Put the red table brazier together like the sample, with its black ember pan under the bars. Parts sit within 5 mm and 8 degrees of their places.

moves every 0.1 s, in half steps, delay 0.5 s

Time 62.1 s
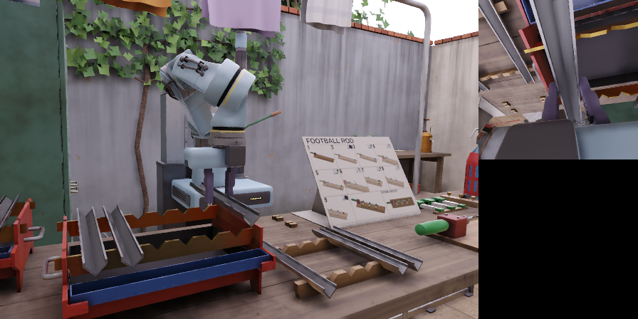C506 R492536395498600504412500453028e461469467

R475508493
hold
hold
hold
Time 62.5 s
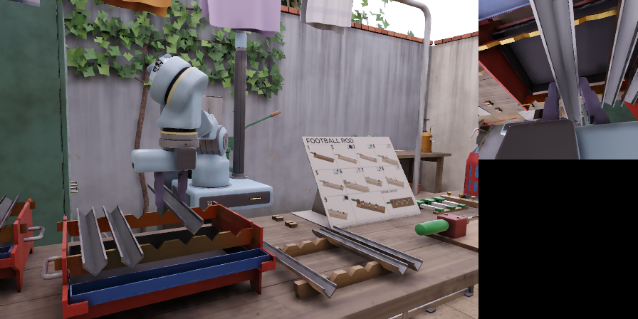C506 R471537389497600506412500453028e455474465

R501510498
R503522500498498499500e487512498
R502526501
R497520500
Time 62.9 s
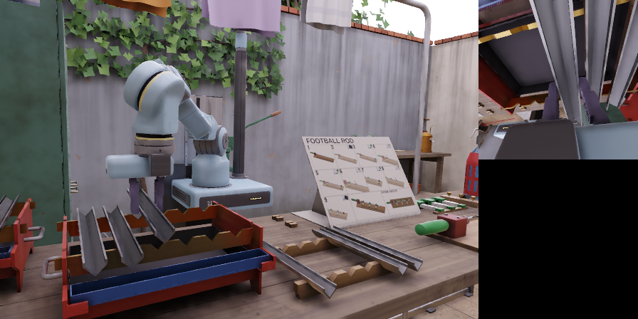C506 R464539387497600506412500453028e453477465

R501518498
R501518498
R500510500
R499502502
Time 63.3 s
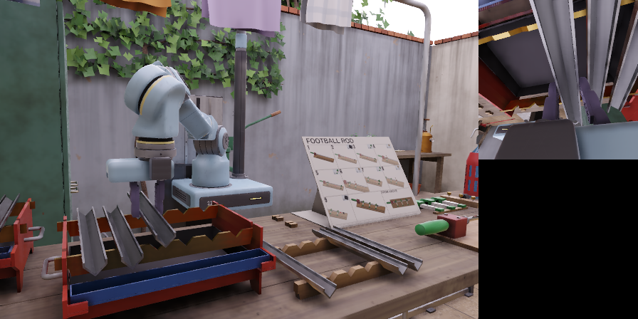C506 R464541387498600505412500453028e452478464

hold
hold
R500500500500500500510
R500500500500500500505
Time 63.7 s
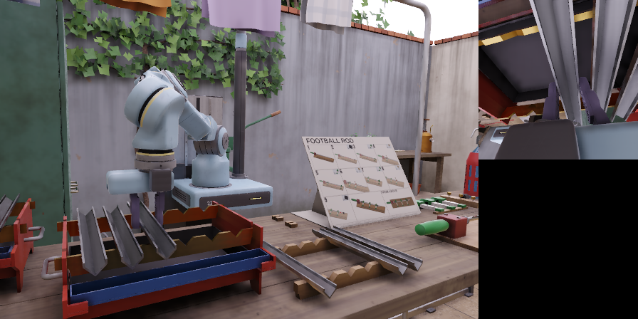C506 R464546387498600505412500452028e451480464

hold
hold
R500496500
R504478501
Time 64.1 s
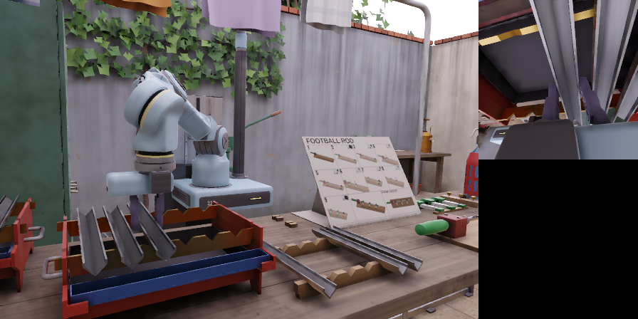C506 R464546387498600505412500452028e451480464

R513460502500500500503
R539456512
R566462522
R587476531
